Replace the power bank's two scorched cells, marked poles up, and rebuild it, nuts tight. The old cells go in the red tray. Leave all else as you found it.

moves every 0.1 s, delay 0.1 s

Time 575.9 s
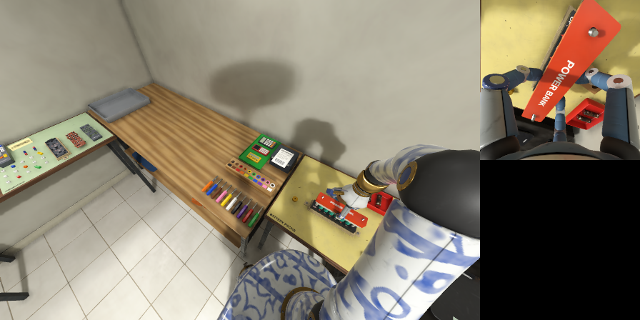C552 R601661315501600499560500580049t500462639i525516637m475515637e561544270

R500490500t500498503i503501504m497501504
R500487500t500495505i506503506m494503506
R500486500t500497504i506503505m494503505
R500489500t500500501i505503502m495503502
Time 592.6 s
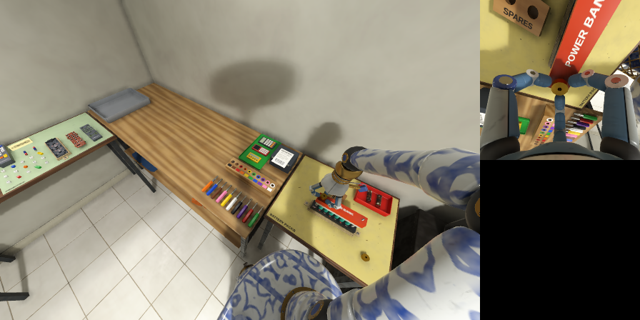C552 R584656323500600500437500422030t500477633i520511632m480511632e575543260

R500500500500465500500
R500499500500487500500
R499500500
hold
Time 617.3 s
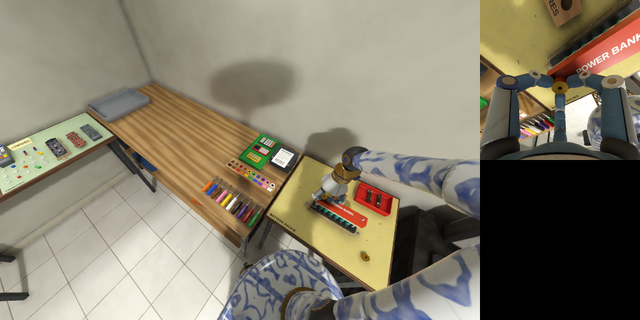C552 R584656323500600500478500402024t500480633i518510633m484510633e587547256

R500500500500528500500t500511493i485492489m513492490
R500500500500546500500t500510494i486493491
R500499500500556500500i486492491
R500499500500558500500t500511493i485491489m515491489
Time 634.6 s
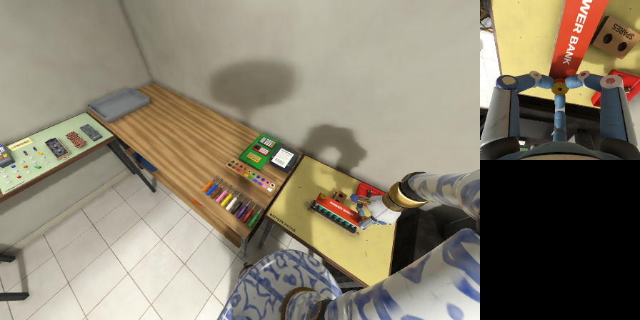C552 R615656301500600500584500554020t500481632i516508632m484509631e571541256

R499500499501558499500
R499500499500558499500
R500500500500558500500
R500501500500557500500
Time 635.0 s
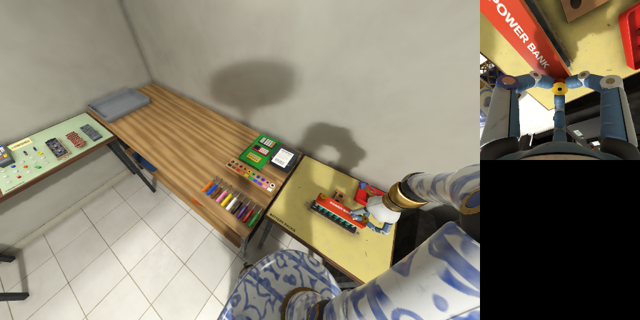C552 R615656300500600500599500484020t500481632i516508632m484508631e568540259

R500500500500557500500
R499500500500557500500
R500500500501558500500
R500500500500558499500
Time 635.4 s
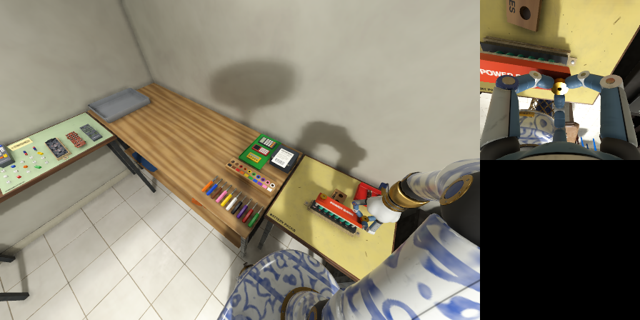C552 R615656301500600500555500416020t500481632i516508632m484508631e566541262

R500500499500554499500
R499500500500534500500
R499500499500514500500
R500500500
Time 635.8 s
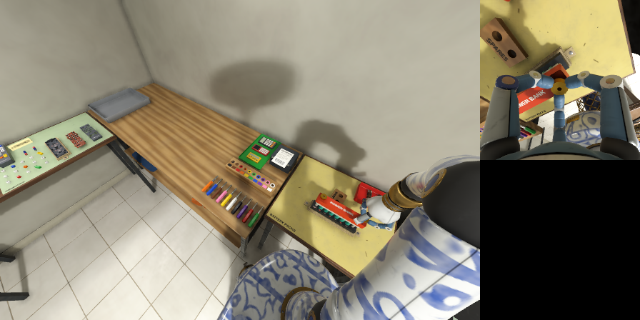C552 R615656300500600500477500403020t500481632i516508632m484508631e563542264

hold
Rt500504498i493497497m506497497
R500500499500501500500t500501499i498499499m502499499
Rt500499500i501500500m499500500
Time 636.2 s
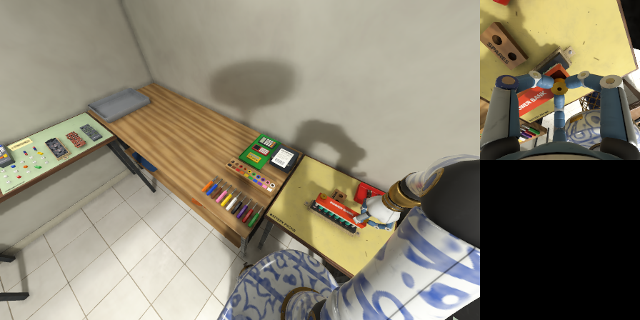C552 R615656301500600500474500403021t500481632i516508632m484508631e563542265

R500500500500494500500t500499500i501501500m499501500
R500500500500482500500t500499500i501501500m498501500
R500500500500465500500t500498500i502502500m498501500
R500500500500451500500t500498500m498501500
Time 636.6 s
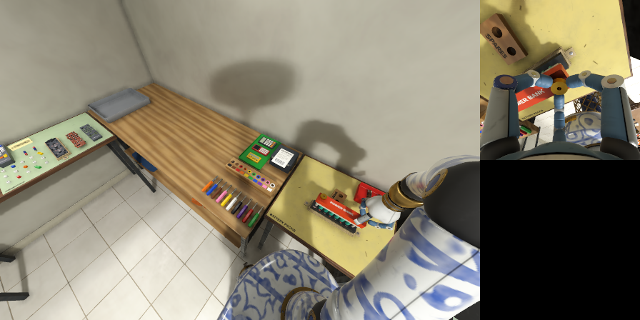C552 R615656301500600500491500400025t500479632i517509632m482509631e563541264

R500500500500444500500t500498500
R500500500500442500500t500499500i502501500m499501500
R500500500500442500500m499501500
R500500500499442500500i501501500m499502501
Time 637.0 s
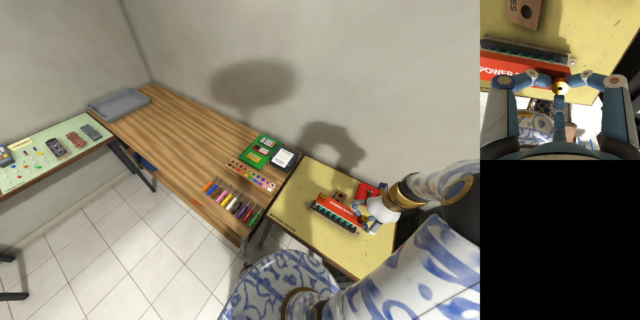C552 R615656301500600500566500425029t500477632i519511632m481510632e566541261

R500499500499443500500
R500499500500443500500
R500500500500442501500
R500500500499442500500
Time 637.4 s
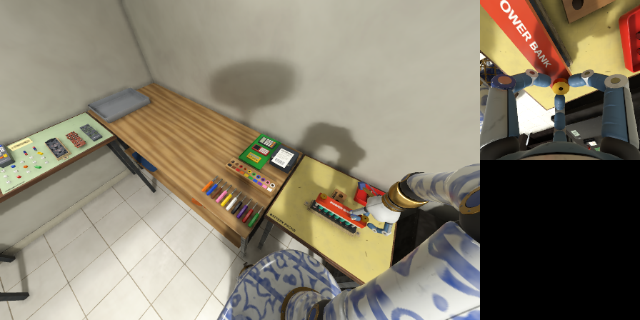C552 R615656301500600500600500498030t500476632i520511633m480511632e569540258

R500500500499443500500
R500500500500443500500
R500500500500442501500
R500500500500442500500
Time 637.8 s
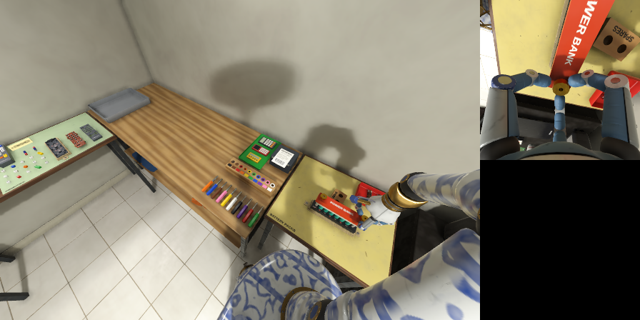C552 R615656301500600500568500573031t500476632i520511633m480511632e571540256

R500500500500443500500
R500499500499443500500
R500500500499442500500
R500500500500442500500
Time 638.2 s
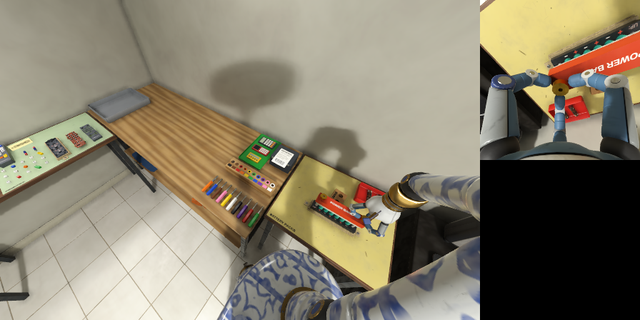C552 R615656301500600500491500600031t500476632i520511633m480511632e574540253

R500500500500442500500
R500500500500443500500
R500500500499443500500
R500499500499442500500
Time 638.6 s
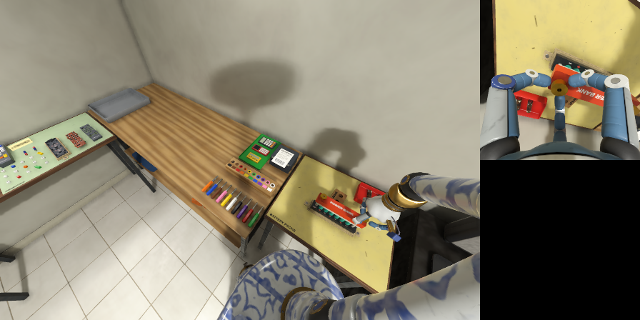C552 R615656301500600500420500560031t500476632i520511633m480511632e577541251

R500499500500442500500
R500500500500442500500
R500500500500443500500
R500500500500443500500
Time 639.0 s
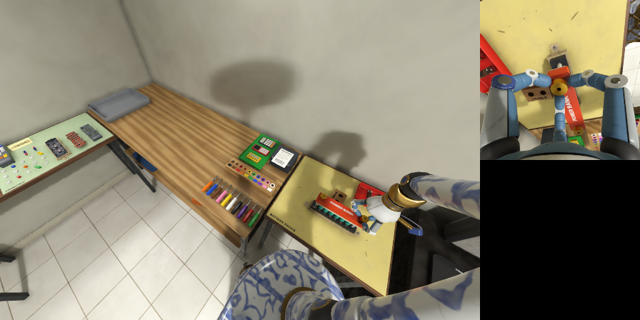C552 R615656301500600500402500481031t500476632i520511633m480511632e580541248

R500500500500442500500e512503489
R500500499500446500500e517505485
R500500500500466500500
R500499500500487500500
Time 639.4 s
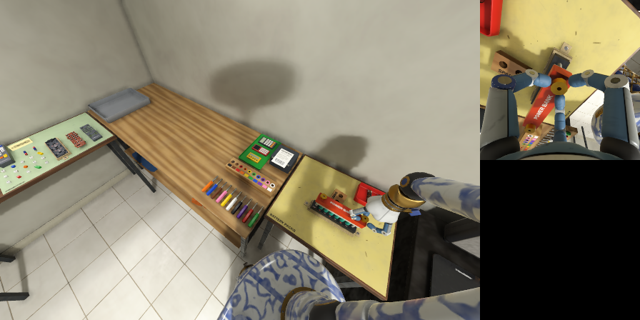C552 R615656301500600500444500417031t500476632i520511633m480511632e585543244

hold
R500500500
Rt500503500i498499500m502499500
R500500500500502500500t500505500i496498500m504498500e502502497
R500500500500503500500t500505500i496498500m504498500e504502496
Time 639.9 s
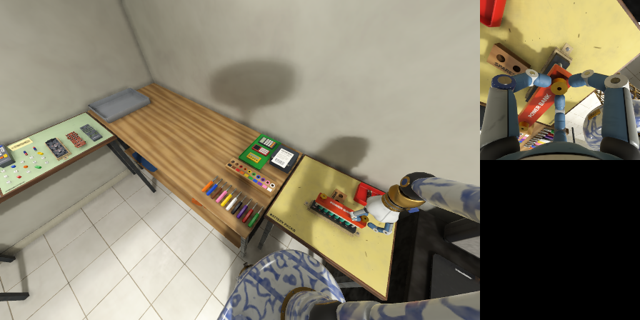C552 R615656301500600500448500415030t500477632i520511633m480511632e586543243

R500500500500504500500t500499500i496498500m504498500e504501497
R500500500500505500500i498499500m504498500e503501498
R500500499500506500500t500501499i498499499m502499499
R500500500500511500500t500505498i495497496m505497496
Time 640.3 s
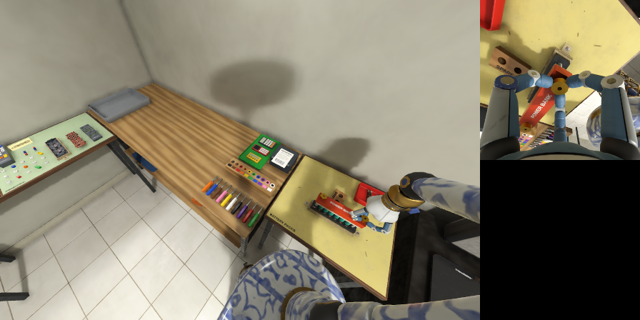C552 R615656301500600500443500418023t500478633i517509633m484509633e588544241

R500500500500529500500t500506498i493496496m506497496
R500500500500547500500i494497496
R500499500501556500500t500504498
R500499500501557500500t500505497i493497496m506495496
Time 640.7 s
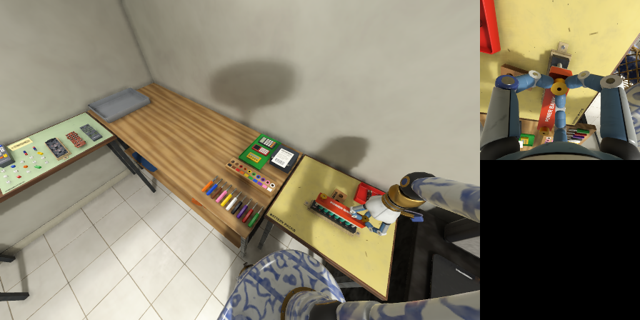C552 R615656301500600500422500438021t500480632i516508632m485509632e586543243

R500499499500558500500i492497495m507495495
R500499499500558500500t500506497i492496495
R500499500500557500500m508495495
R500499500500557500500
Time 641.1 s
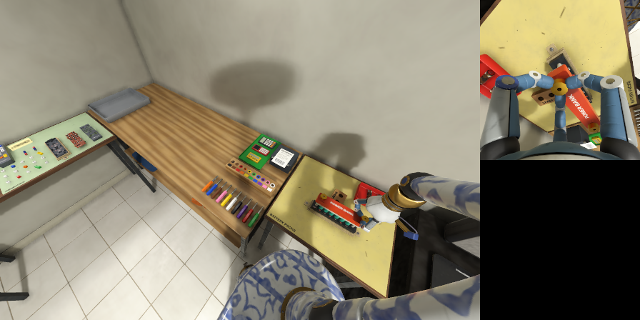C552 R614656301500600500404500526020t500481632i515509632m485509632e581542247

R501500500500558500500t500505497
R500500499500558500500
R500499499501558500500
R500499499501557500500
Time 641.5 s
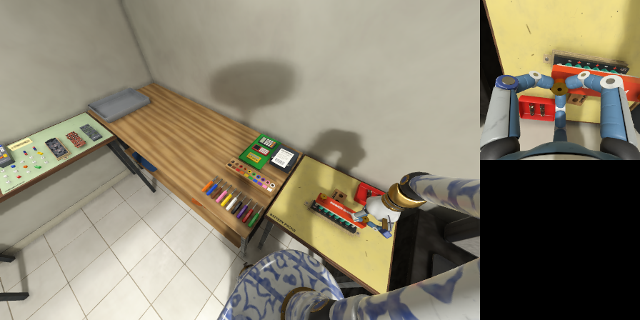C552 R615656301500600500455500589020t500481632i515509632m485510632e578541250

R500500500500557500500
R500500500500558500500
R500500500500558500500
R500499499501558500500
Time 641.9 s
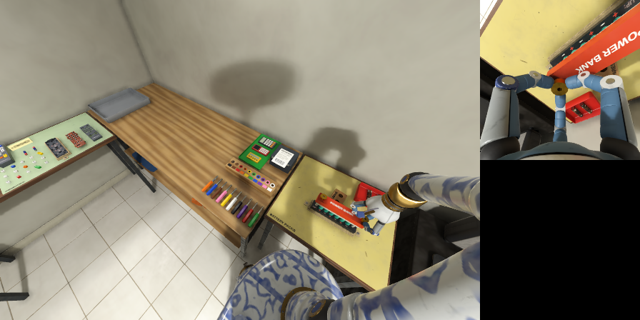C552 R615656301500600500536500593020t500481632i515509632m485509632e575541253

R500499499501557500500i491497495m507494495
R500500500500557500500
R500500500500557500500
R500499500500558500500
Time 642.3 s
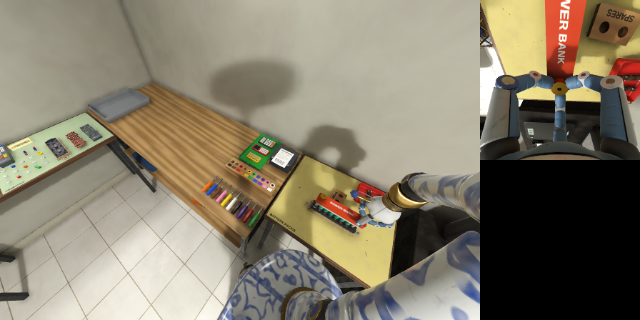C552 R615656301500600500593500536020t500481632i515509632m485509632e572541256

R499499499501558500500
R499500500501558500500
R499499500500557500500
R500499500500557500500
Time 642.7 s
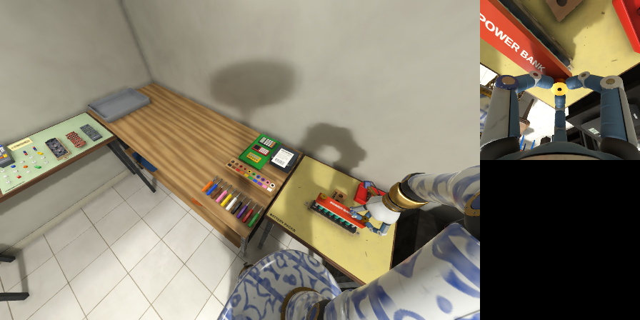C552 R615656301500600500589500454020t500481632i515510632m485509632e569541258

R500500500500558500500
R500499500500558499500
R500499500500557499500
R500499500500554500500
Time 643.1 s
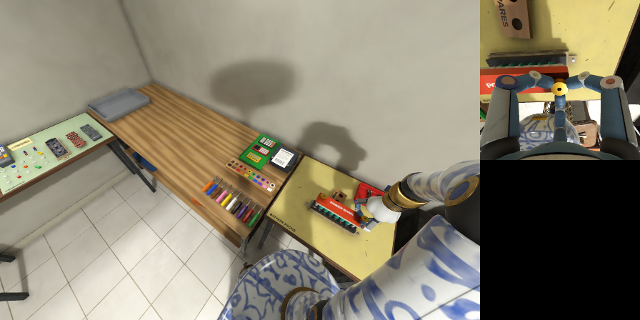C552 R615656301500600500526500403020t500481632i515509632m485509632e567541261

R500499500500535500500
hold
Ri494497496m507497496
Rt500504498i495498498m505498497
